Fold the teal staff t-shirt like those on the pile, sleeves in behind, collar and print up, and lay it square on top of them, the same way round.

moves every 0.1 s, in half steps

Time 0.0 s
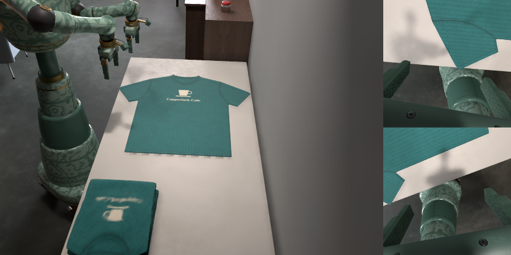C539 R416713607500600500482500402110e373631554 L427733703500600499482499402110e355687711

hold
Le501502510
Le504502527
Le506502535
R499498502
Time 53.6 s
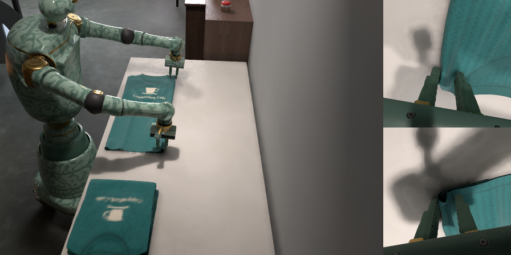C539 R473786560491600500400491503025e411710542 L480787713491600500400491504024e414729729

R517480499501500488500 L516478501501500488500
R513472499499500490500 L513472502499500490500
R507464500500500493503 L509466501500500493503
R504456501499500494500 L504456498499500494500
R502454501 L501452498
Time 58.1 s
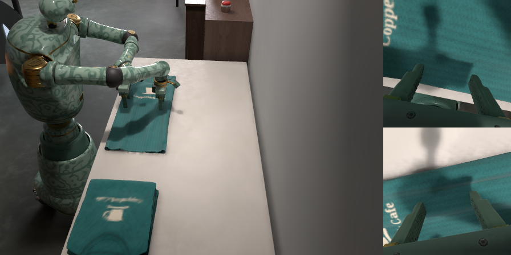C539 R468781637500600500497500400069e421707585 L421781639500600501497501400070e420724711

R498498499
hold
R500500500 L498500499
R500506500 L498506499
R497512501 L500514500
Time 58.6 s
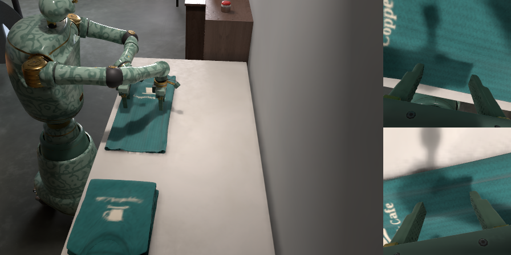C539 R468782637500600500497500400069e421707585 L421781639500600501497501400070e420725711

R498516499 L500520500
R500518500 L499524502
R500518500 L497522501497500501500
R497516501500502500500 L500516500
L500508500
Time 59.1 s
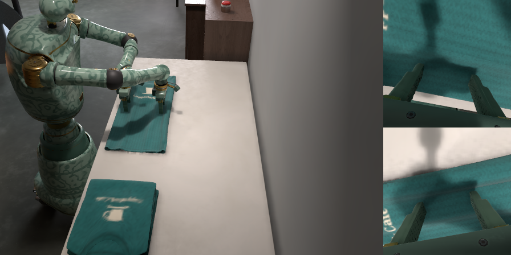C539 R467786637500600500496500400069e420711586 L421787639499600500497500400070e419729712

hold
R500498500
hold
L500500500
R500502500 L500502500
R500504500 L498504499
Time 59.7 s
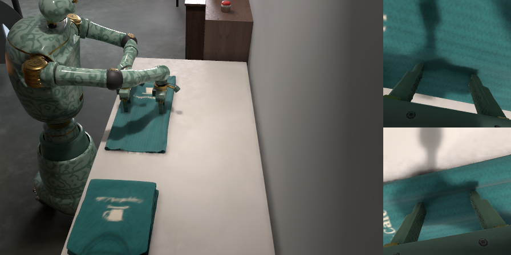C539 R468787637500600500496500400069e420711586 L421788639500600500497500400070e419729712

R497506501 L498504499
R497506501 L498506499
R500506500 L500506500
R500506500500500500494 L499504502500500500494
R497506501 L497502501
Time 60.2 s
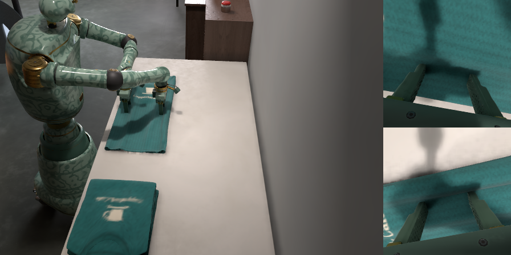C539 R468789637500600500496500400063e420712587 L421789639500600500497500400064e418730711

R497504501 L498504499
R500506500 L498504499
R500506500 L500504500
L500506500
R500506500 L500506500
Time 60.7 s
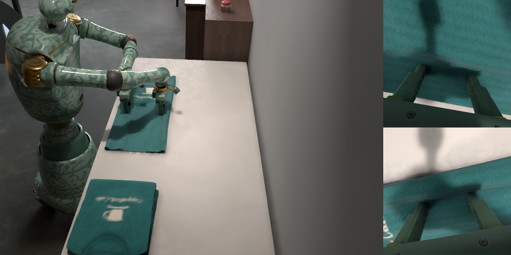C539 R468790637500600500496500400063e420713587 L421790639500600500497500400064e418731711

hold
L500506500
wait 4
L499504502
hold
hold
R498504499
L500506500
hold
R500506500
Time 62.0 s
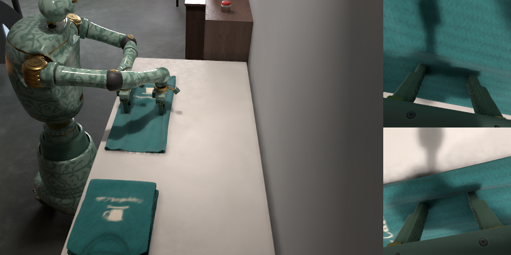C539 R468790637500600500496500400063e420713587 L421790639500600500497500400064e418731711

hold
hold
hold
hold
hold
hold
L500504500
hold
hold
hold
L500506500
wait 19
R498508499500500500494 L499504502500500500492
R498506499
L500506500
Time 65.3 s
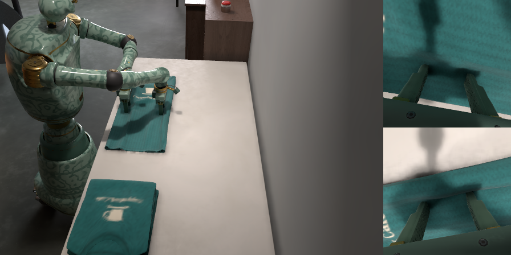C539 R467790637500600500496500400058e420713587 L421790639500600499497499400056e418731712

hold
R500506500500500500492 L500506500500500500493
hold
R498506499500500500494 L499506502500500500494
hold
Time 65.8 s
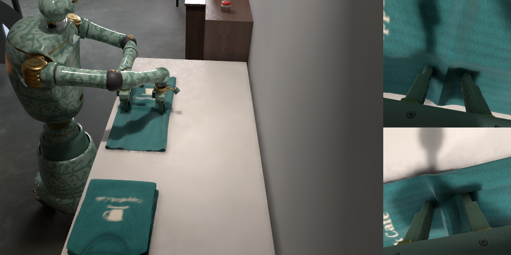C539 R467790637500600501496501400045e420713587 L421790639500600499497499400044e418731712

R500506500499500502492 L500506500502500501492
hold
R498506499500500500494 L499506502500500500494
hold
R499506497500500500492 L500504500500500500493
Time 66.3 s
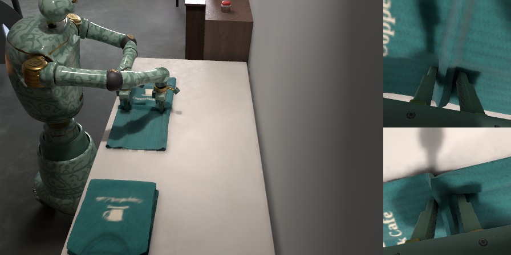C539 R467790637500600501496501400032e420713587 L421790639500600499497499400031e418731711

hold
R500506500500500500493 L500506500500500500493
hold
R498506499499500502491 L499506502502500501492
hold
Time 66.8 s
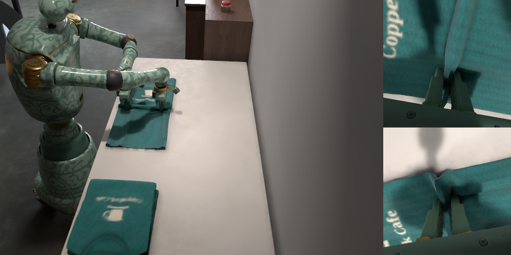C539 R467790637500600500496500400014e420713587 L421790639500600500497500400012e418731711

R498508499500500500494 L499506502500500500495
hold
R499506497500500500495 L500506500500500500495
R501506498499500502495 L500506500502500501495
hold
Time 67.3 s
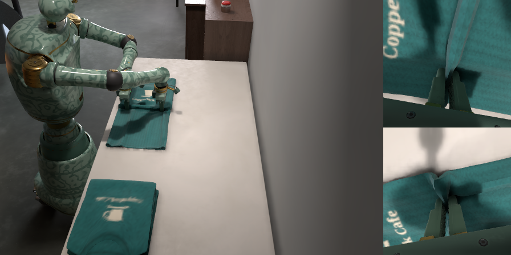C539 R467790637500600500496500400007e420713587 L421790639500600500497500400008e418731711

hold
hold
R499506497
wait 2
R499498497 L500496500
R499490497 L500488500
R500480500 L498480499
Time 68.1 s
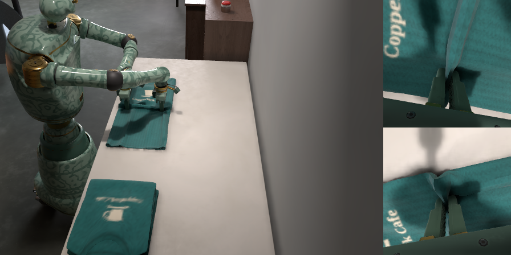C539 R468789637500600500496500400007e420712587 L421789639500600500497500400007e418730711

R499472502 L497474501
R500468500 L499468502
R501466498 L500466500
R498464499 L500462500
R498460499 L498460499
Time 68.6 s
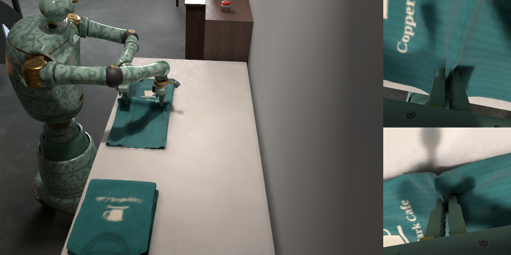C539 R468779637500600500496500400007e421707585 L421780639500600500497500400007e421724711

R498458499 L498458499
R500454500 L498456499
R500452500 L498452499e506472502
R499450502 L499450502e506470502
R498450499 L499450502500500500500
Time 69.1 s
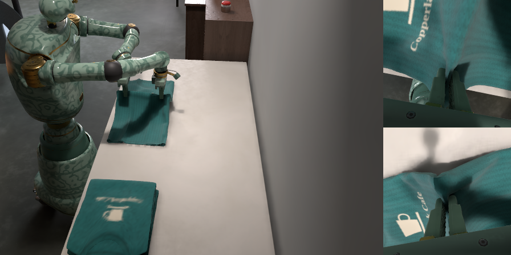C539 R468767637500600500496500400007e421699583 L421767639500600500497500400007e423715711

R498450499 L498450499
R500448500 L498448499
R500446500 L498448499
R500448500498500499500 L498448499
R500448500 L498448499
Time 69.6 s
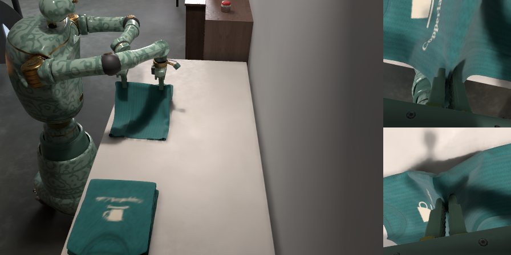C539 R468754637500600500496500400007e420690583 L421755639500600500497500400007e424703711

R497448501 L497448501e500466500
R498450499 L499450502
R500452500 L500452500
R500454500 L500454500500500500500
R500456500 L498456499
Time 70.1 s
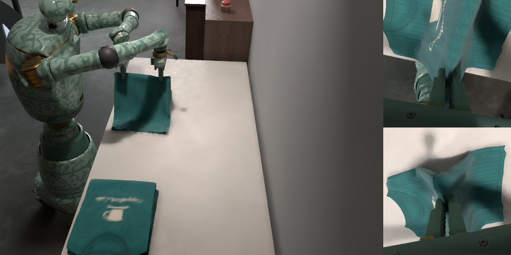C539 R468741637500600500496500400007e419683584 L421742639500600500497500400007e423693711

R498458499 L498458499
R497462501 L498462499
R500464500 L497464501
R500468500 L497468501
R500472500 L500472500e497486501
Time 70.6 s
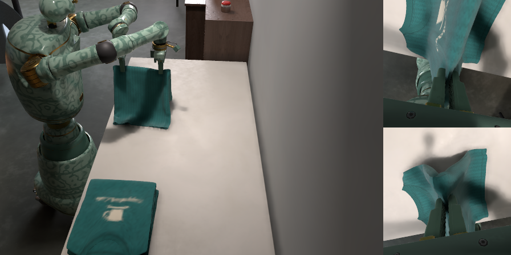C539 R468730637500600500496500400007e417677585 L421731639500600500497500400007e422685711

R498476499 L500476500
R498480499 L498480499
R499488502 L498486499
hold
R498498499 L499500502
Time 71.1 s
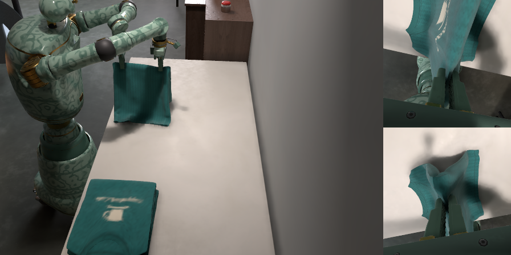C539 R468727637500600500496500400007e416676586 L421727639500600500497500400007e422682711

hold
L497498501
R497488501e497494501 L496488499e497492501
R497470501e492478504 L497472501e493476500
R497454501e486462510 L496456499e487460501
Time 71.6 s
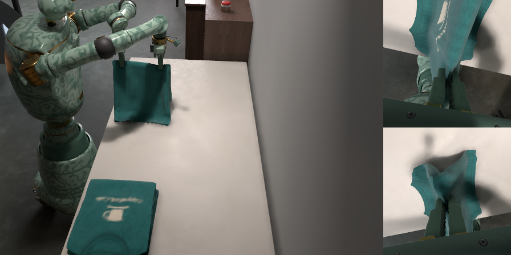C539 R468723637500600500496500400007e416673586 L421724639500600500497500400007e421680711

R496446499499498497500e484456513 L496446499e483452501
R497452501e487460513 L498452499e486456500
R500456500500500500500e487464516 L500458500e487458501
R500458500e487464516 L502460501e487460501
R500462500e490468515 L499462502e490464501
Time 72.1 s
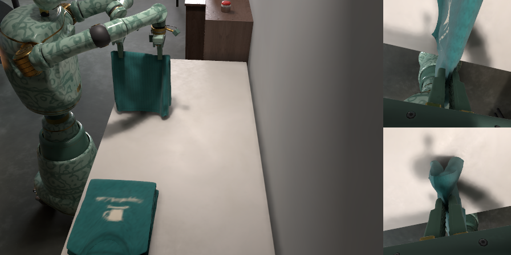C539 R467711637501600500497500400007e412662590 L421711639500600500497500400007e417668711

R500464500e490468515 L499462502e490466501
R500470500e491468513 L500468500e493468500
R500486500e496482509 L501484498e496484499
Re499494504 Le502494501
hold
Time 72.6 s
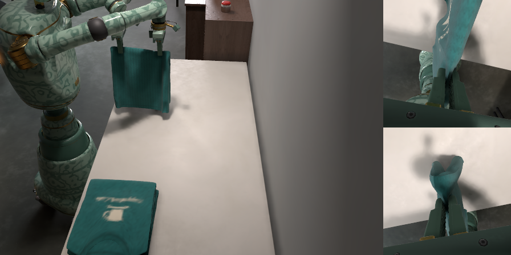C539 R468706637501600500497500400007e410657593 L421707639500600500497500400007e415662710

hold
L497496501
hold
hold
hold
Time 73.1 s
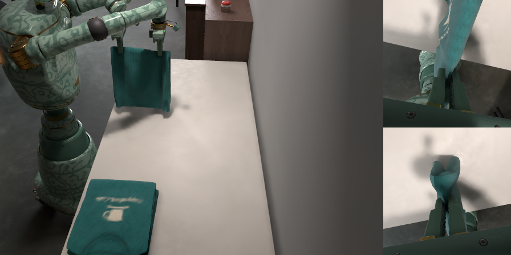C539 R468706637501600500497500400007e410657593 L421706639500600500497500400007e415662711

hold
hold
hold
hold
hold
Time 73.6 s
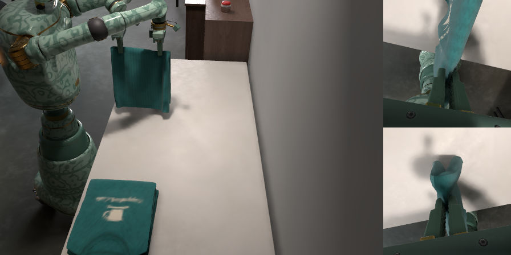C539 R468706637501600500497500400007e410657593 L421706639500600500497500400007e415662711

hold
hold
hold
hold
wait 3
R498496499502504501500 L499496502500504500500
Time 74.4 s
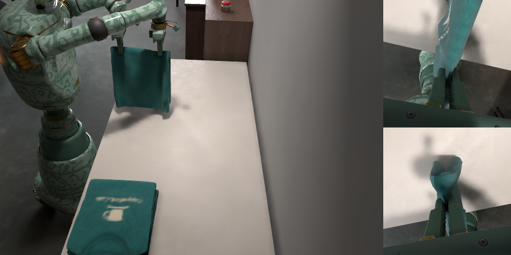C539 R468706637501600500497500400007e410657593 L421706639500600500497500400007e415662711

R497492498501506503500 L498492503500506500500
R496490492501510503500 L497490508501508498500
R494490491500512500500 L496490509501512498500
R493490488500514500500 L498488511500514500500
R494488487500516500500 L497488512500516500500
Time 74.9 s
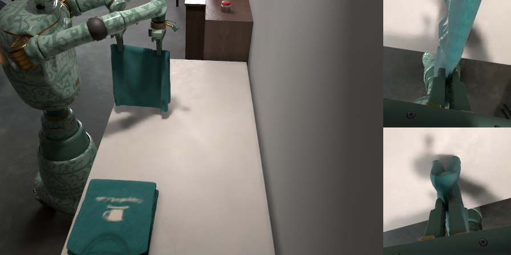C539 R467704635499600500489500401007e410655591 L421705640500600500489500401007e415661712

R494486484500518500500 L499486516500518500500
R492484483500520500500 L499486516500522500500
R491484482500522500500 L499484516502524501500
R489484481500524500500 L501482517502524501500
R487482479500526500500 L501482520500526500500
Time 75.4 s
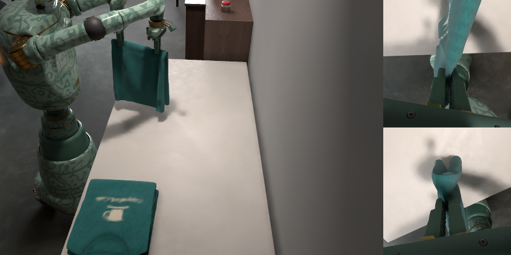C539 R465700630500600500468500405007e409652584 L421700645500600500468500405007e414661716

R486480478500528500500 L503482521501528498500e501506517
R483480479500530500500 L504482522500530500500
R481480478500532500500 L507480522500530500500
R479480477500532500500 L508480520500532500500
R477482477500532500500 L508482520503532499500
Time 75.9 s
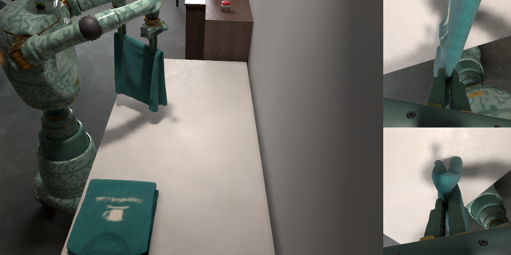C539 R461695624500600501443501418007e408648575 L423696651500600499443500418007e414662720

R476482479500532500500 L508482520503532499500e494490513
R476482479499534502500 L511482519500534500500e492486516
R474482481499534502500 L514482519500534500500e490480515
R472482484500532500500 L515484517500534500500e490482515
R471484483500532500500 L514486514500534500500e493488510
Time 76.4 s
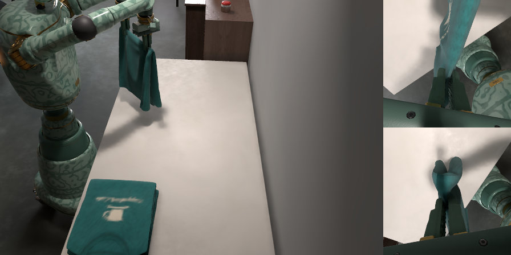C539 R454691619500600500420500440007e405644566 L426691656500600500420500440007e412658724

R472488484500532500500 L516486513500532500500e496492507
R473488487500532500500 L516486513501532498500e494486506
R471490490500532500500 L516490513501532498500e494488506
R471490490502530501500 L516490508500530500500e495490504
R472492491501528503500 L516492506500528500500e498498503
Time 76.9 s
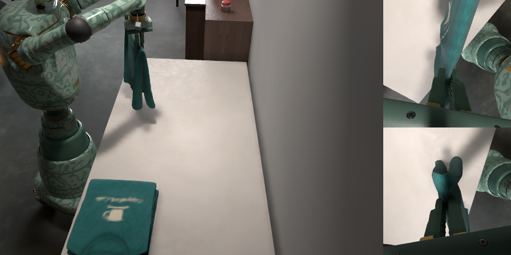C539 R448688616501600500407501463007e402642559 L431689659500600500407500463007e410655725

R474492492499526502500 L516492506501526498500e500500500
R474494495500526500500 L516494506501526498500e498494499
R475494498500524500500 L514496504500524500500
R478496497500522500500 L512496501500522500500
R481496497500520500500 L512496501500520500500
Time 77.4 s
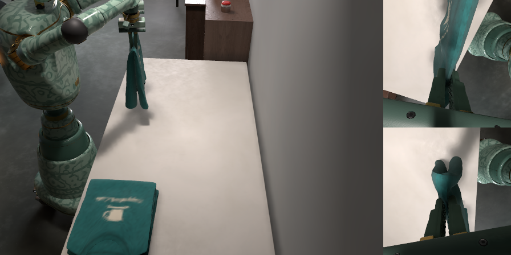C539 R441687614500600501401501489007e400641554 L435687660500600500401500489007e410655724

R482498498500516500500 L511498502500516500500e501502498
R483498501499514502500 L507498500500514500500e497494501
R486498500499512502500 L507498500499512497500
R488498499500510500500 L504498501499510497500
R493498500500508500500 L503498499500508500500
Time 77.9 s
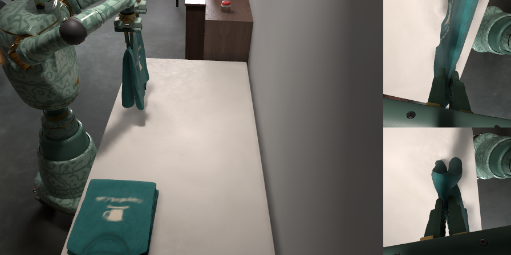C539 R437687614500600500400500502007e399641553 L438687660501600500400501501007e411655724

R496498499
R497498501500502500500 L500500500500502500500
L499498502500502500500
hold
R498500499
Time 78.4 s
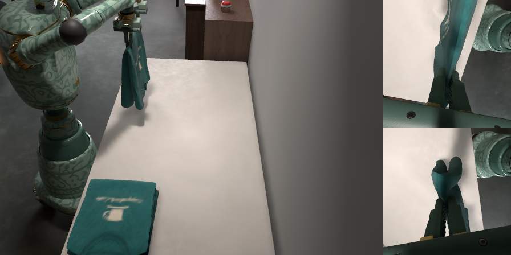C539 R437687614500600500400500504007e399641552 L438687660500600500400500504007e411655724

hold
hold
hold
hold
hold
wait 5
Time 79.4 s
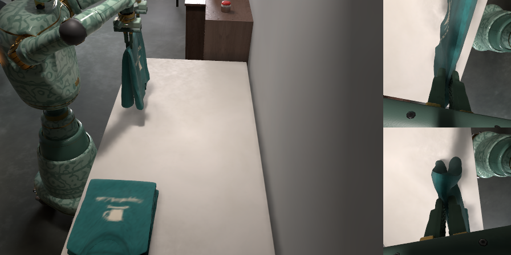C539 R437687614500600500400500504007e399641552 L438687660500600500400500504007e411655724

B501496500
B502490499
B503483497
B504476496
B505470495
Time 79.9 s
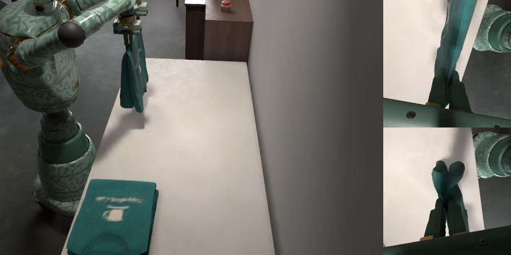C539 R437687606500600500400500504007e399641545 L439687653500600500400500504007e412655716

B506464494
B507459493
B508453492
B509448491
B509444490
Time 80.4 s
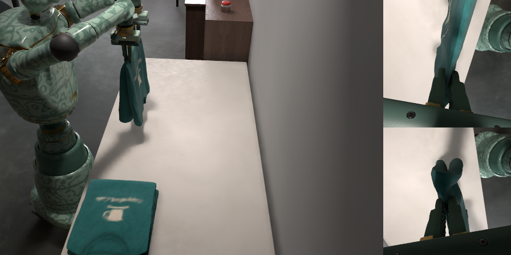C539 R439687583500600500400500507007e399641519 L442687630500600500400500507007e418655690

B510440490
B511437490
B511434489
B511432488
B511431488
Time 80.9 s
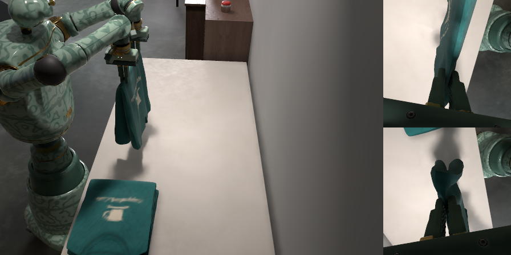C539 R441687540500600500401500511007e399641482 L446687587500600500401500511007e424655652

B511431488
B511432488
B511433489
B511434489
B511436489
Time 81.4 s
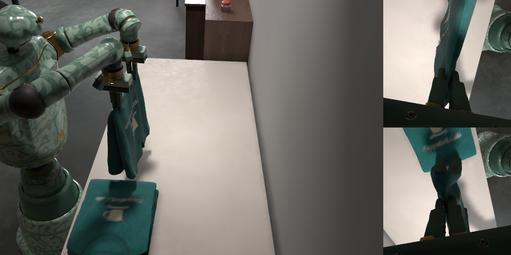C539 R441687502500600500401500515007e396641442 L448687549500600500401500515007e429655610

B510439490
B509443490
B509448491
B508452492
B507457493
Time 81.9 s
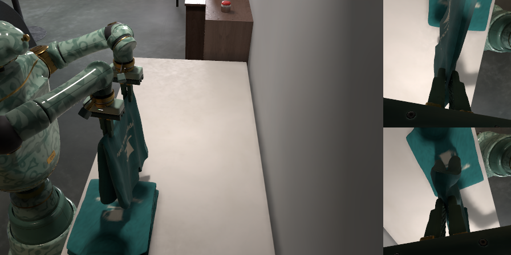C539 R440687464500600500402500519007e393641409 L449687510500600500402500519007e431655577

B507463494
B506469494
R499498504 L499500504 B504475496
B503482497
B502489498
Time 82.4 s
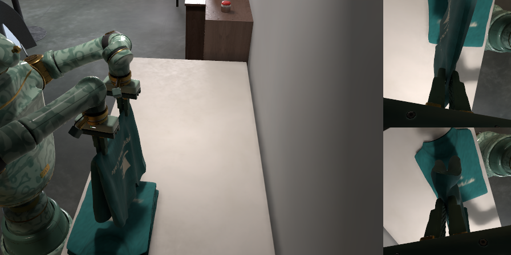C539 R439687446500600500402500521007e391641392 L448687492500600500402500521007e432656559

hold
hold
hold
hold
hold
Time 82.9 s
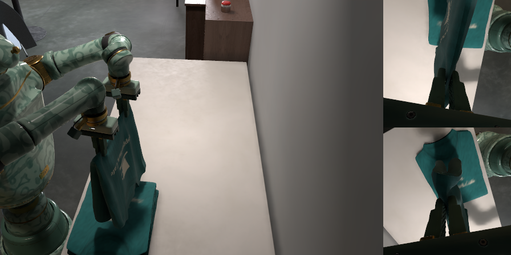C539 R439687445500600500402500521007e391641391 L448687491500600500402500521007e433656558

hold
hold
hold
hold
hold
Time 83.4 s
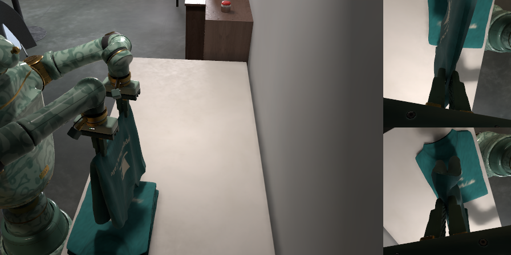C539 R439687445500600500402500521007e391641391 L448687491500600500402500521007e433656558

hold
hold
hold
hold
hold
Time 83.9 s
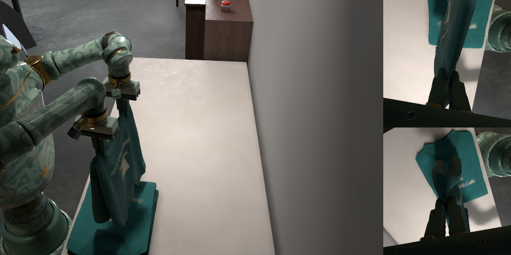C539 R439687445500600500402500521007e391641391 L448687491500600500402500521007e433656558

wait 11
R497500498500502500500 L499498497500502500500
R495500497 L501498496500504500500
R493500493497506501500 L501498491500506500500
R491498492497508501500 L502498489500508500500
R488498489500510500500 L504498486498510499500e499496490
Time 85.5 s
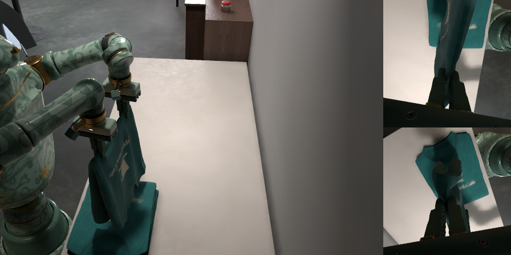C539 R438687444500600499403500525007e390641390 L449687489500600500403500525007e433656556

R486498488500512500500 L504500483498512499500e499492487
R486498486497514501500 L504498479498514499500
R484498484496514499500 L507498476496514499500
R481498482496516499500 L508500474496516499500
R479498481496520499500 L509500472496520499500
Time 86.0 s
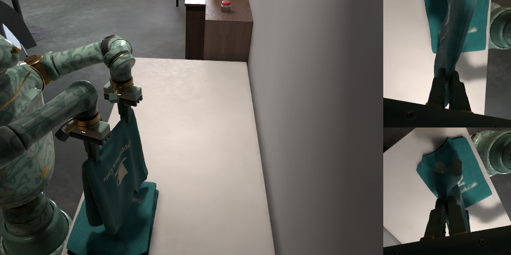C539 R434687440500600497407501537007e387641387 L451687483500600497407501537007e433656551

R479498481494520501500 L509498468494520498500
R477500480493522500500 L509498465494520498500
R477500480494522498500 L509498461494522498500
R476498479491524499500 L509500458492524497500
R475498476491526499500 L508500455491526496500
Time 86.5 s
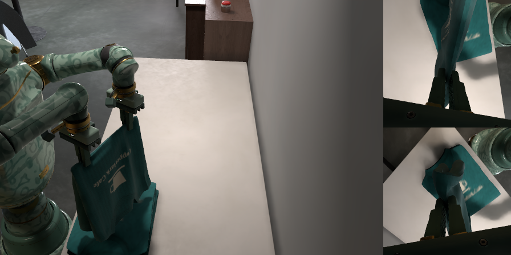C539 R428687434500600491417505555007e383640383 L454687473499600492416504555007e434660542

R476500479489526498500 L508500455489526498500
R474500481489526498500 L509500453488526497500
R474500481489526498500 L509500451489526495500
R477500480488526497500 L507500447487528494500e496528452
R477500480486528496500 L505500446487528494500e493534450
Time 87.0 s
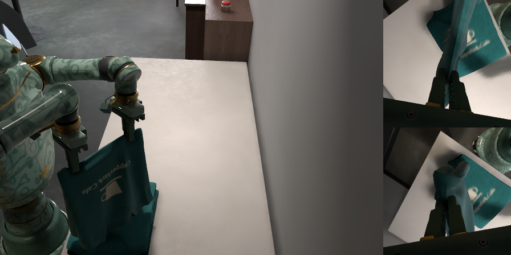C539 R422687429499598482433513573007e379638381 L456687460499598482433512573007e434666530

R476502482486528496500 L507502447486526493500e492528454
R478502483486526496500 L507502447486526493500e488526456
R479504484484526494500 L505504446486526493500
R482504483486526493500 L503506445484526492500
R482504483486526493500 L501506445485526490500
